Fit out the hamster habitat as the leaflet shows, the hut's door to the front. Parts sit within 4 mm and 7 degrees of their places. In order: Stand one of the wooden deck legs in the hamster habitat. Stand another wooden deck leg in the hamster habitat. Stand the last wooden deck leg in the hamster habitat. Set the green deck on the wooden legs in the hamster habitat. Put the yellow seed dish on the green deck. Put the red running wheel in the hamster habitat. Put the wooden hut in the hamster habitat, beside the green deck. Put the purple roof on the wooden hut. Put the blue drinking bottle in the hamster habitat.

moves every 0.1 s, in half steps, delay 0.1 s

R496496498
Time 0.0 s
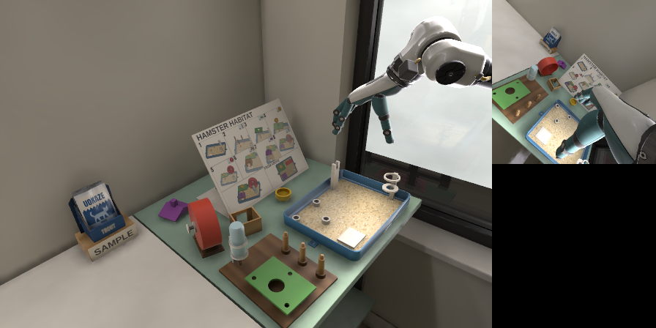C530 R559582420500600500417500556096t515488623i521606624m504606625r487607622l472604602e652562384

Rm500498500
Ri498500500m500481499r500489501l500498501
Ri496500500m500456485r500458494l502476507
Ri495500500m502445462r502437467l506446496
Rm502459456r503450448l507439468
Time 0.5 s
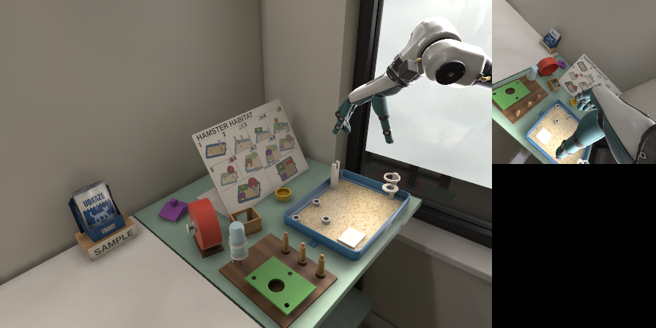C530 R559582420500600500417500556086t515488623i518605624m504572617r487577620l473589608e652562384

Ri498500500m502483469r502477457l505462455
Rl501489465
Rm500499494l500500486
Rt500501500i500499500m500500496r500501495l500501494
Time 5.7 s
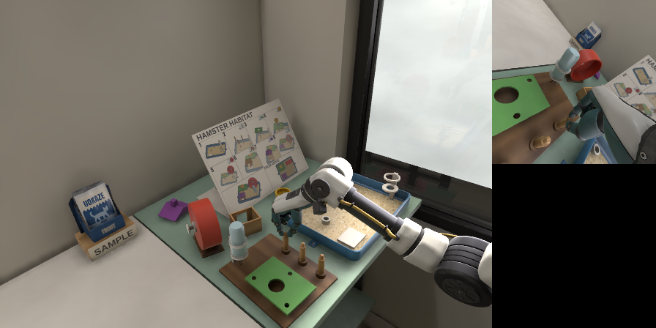C530 R515653422494600502405494531000t515534624i516555626m506544573r490540566l479539559e593625357

Rt501510497i501491497m500500497r500500497
Rm500500497r500500497l501501497
Rm500500497r500500497
R502486498m500500497r500500497l500500498
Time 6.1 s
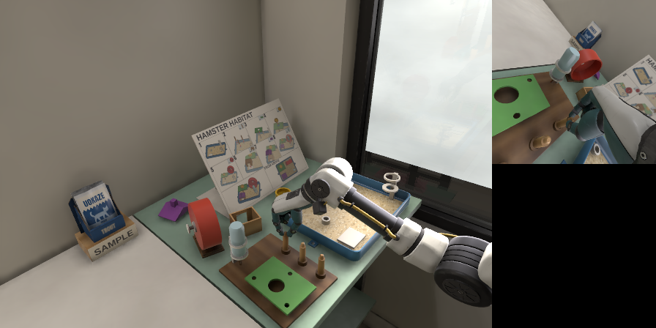C530 R515653422494600502405494531000t515535624i516555626m506544569r490540561l479540555e593625357

R502468498m500500497r500500497l500500498
R507448507500506500500
R516434525500516500500m500500497r500501497l500501498
R533436549500528500500
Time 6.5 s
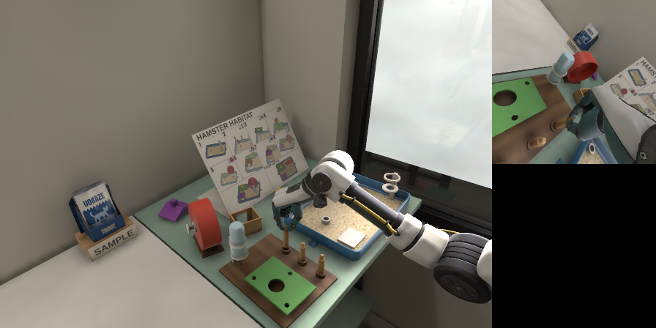C530 R516645423494600502406494535000t515535624i516555626m506544566r490540558l479540553e593623360

R547450576500536498500m500500497l500501498
R559470595500540498500
R564486603500540498500m500501498r500501499l500501499
R566496604500540498500
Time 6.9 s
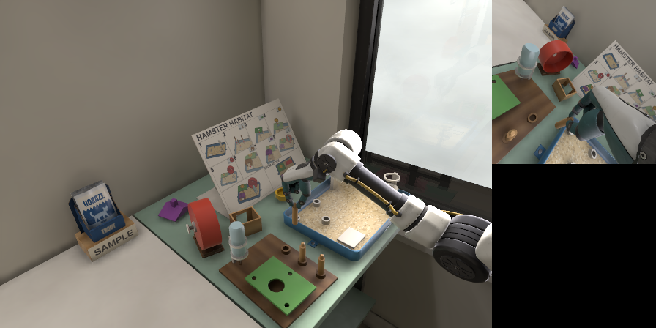C530 R526639440496600503418495557000t515535624i516555626m506544563r490541557l478541551e597617367

R566502602500540498500
R564508601502540500500r499502499
R561514597502538500500
R552520584502534498500
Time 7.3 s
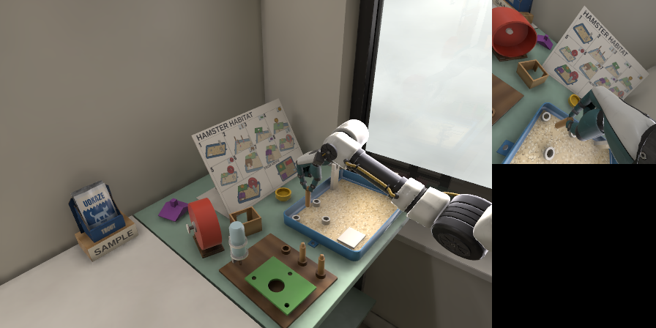C530 R538641460497600503435496576000t515535624i516555626m506545563r490543556l478542551e597610374

R545520570502530498500
R533522551502524498500
R523524534502518500500
R512518517502510500500
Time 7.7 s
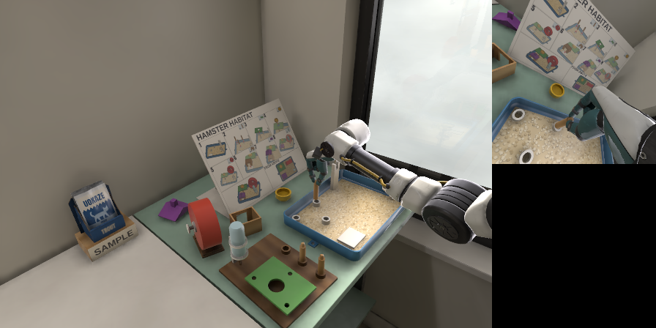C530 R546646472499600504449496586000t515535624i516555626m506545563r490543556l478542551e593605377

hold
hold
hold
hold
hold
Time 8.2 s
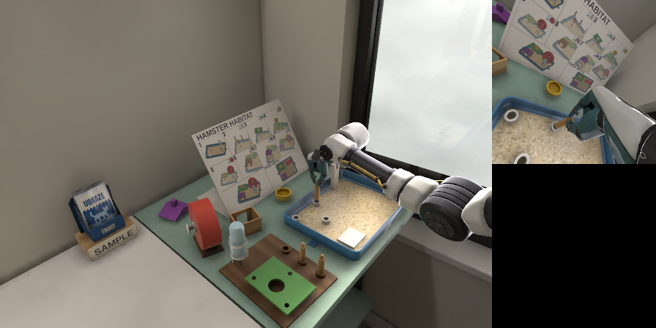C530 R546648473499600504450496587000t515535624i516555626m506545563r490543556l478542551e592604377

R502498496502500500500
R501502494504500498500
R501504494
R500506496502500500500
R502506496
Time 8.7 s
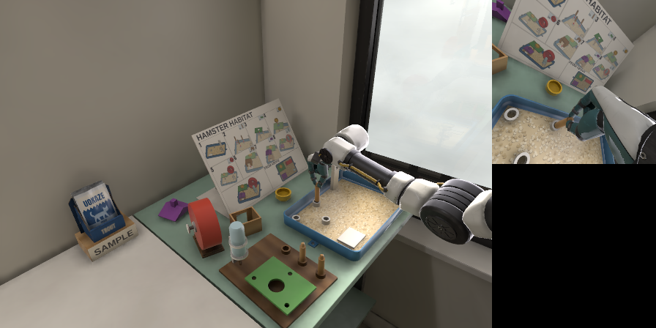C530 R546649473500600506450495587000t515535624i516555626m506545563r490543556l478542551e592605376

R502504496
R502500496
hold
hold
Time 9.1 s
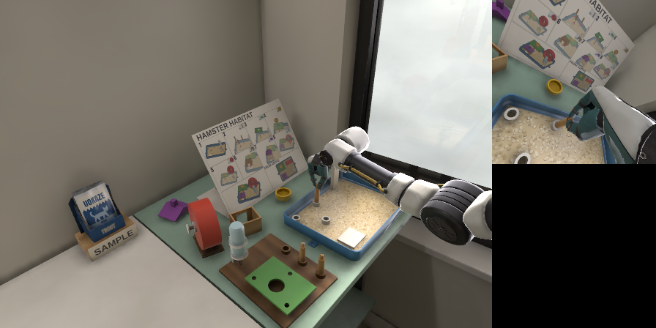C530 R546650473499600506450494587000t515535624i516555626m506545563r490543556l478542551e593606376

R499504494502500498500
R501510492t501508498
R501516492t501507498i501492497m500500501r500500501
R503520494
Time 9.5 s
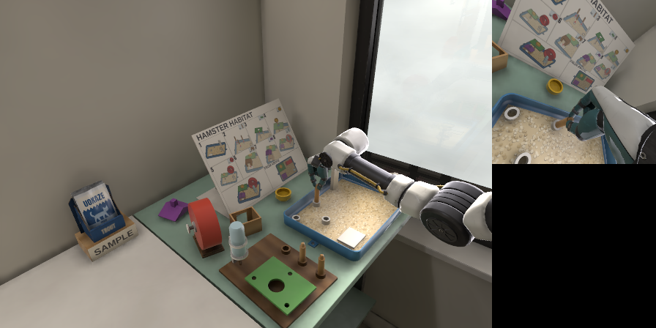C530 R546651472500600507450494587000t515535624i516555626m506545563r490543556l478542551e593606376

R501524494l501500501
R501526494i501493498
R501530494m500499501r500499501
R503534494l500499501
